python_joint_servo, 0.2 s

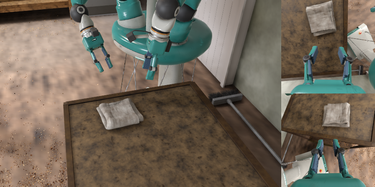R joints -24 50 95 43 28 -85, 507 150 841, 7 68 -73, 95 -26 -15, 28. L joints 18 15 104 -11 47 -51, 473 348 895, 18 -13 -97, -61 -79 0, 60. Torso joints 452. Camera 1097 881 1421, -59 -53 -61, -68 73 2
right.servo_j([-0.420, 0.872, 1.663, 0.754, 0.491, -1.490])
right.gripper.move(0.028)
left.servo_j([0.309, 0.269, 1.814, -0.197, 0.827, -0.882])
left.gripper.move(0.060)
torso.move(0.452)

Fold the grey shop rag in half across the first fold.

finish()
